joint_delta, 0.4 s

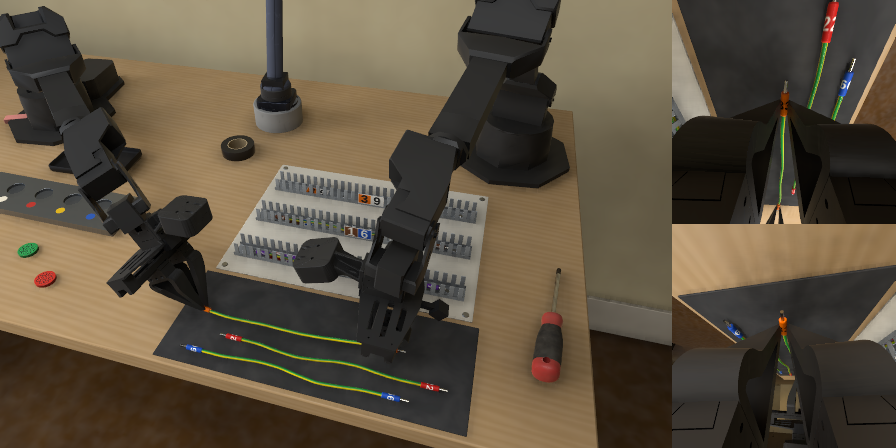R joints 43 58 41 20 54 -43, 522 32 25, 17 52 -83, -97 23 -5, 5. L joints 19 40 66 5 74 -80, 552 284 28, -3 -7 -100, 99 -13 -2, 5. Camera 941 306 566, -74 -15 -66, -18 98 -2

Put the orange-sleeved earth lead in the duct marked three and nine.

R530424538475543531496 L506385598495508510496
